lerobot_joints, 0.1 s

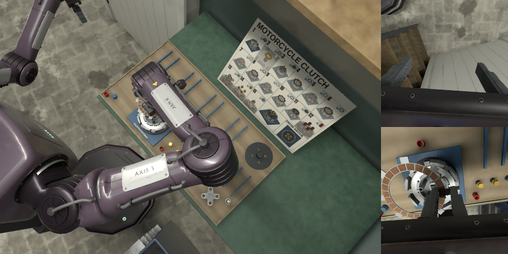R joints 109 38 -124 118 -63 2 2, 403 -157 128, 1 1 -100, -27 -96 -1, 20. L joints 25 12 8 86 18 -114 -59, 545 370 127, 0 0 -100, 50 87 0, 110. Torso joints 830. Base. Camera 221 -412 1056, 21 15 -97, 60 -80 1
{"right_j1.pos": 109.0, "right_j2.pos": 38.4, "right_j3.pos": -124.5, "right_j4.pos": 118.2, "right_j5.pos": -63.1, "right_j6.pos": 2.3, "right_j7.pos": 1.6, "right_grip.pos": 18, "left_j1.pos": 25.5, "left_j2.pos": 12.1, "left_j3.pos": 7.8, "left_j4.pos": 86.0, "left_j5.pos": 18.0, "left_j6.pos": -113.9, "left_j7.pos": -58.8, "left_grip.pos": 100, "t1.pos": 829.7, "forward.pos": 0.0, "left.pos": 0.0, "turn_left.pos": 0.0}

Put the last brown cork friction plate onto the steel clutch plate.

{"right_j1.pos": 109.9, "right_j2.pos": 41.2, "right_j3.pos": -127.5, "right_j4.pos": 121.7, "right_j5.pos": -61.7, "right_j6.pos": 0.4, "right_j7.pos": -3.3, "right_grip.pos": 0, "left_j1.pos": 25.6, "left_j2.pos": 12.1, "left_j3.pos": 7.7, "left_j4.pos": 85.9, "left_j5.pos": 18.0, "left_j6.pos": -114.0, "left_j7.pos": -58.8, "left_grip.pos": 100, "t1.pos": 828.4, "forward.pos": -0.1, "left.pos": 0.0, "turn_left.pos": 0.0}
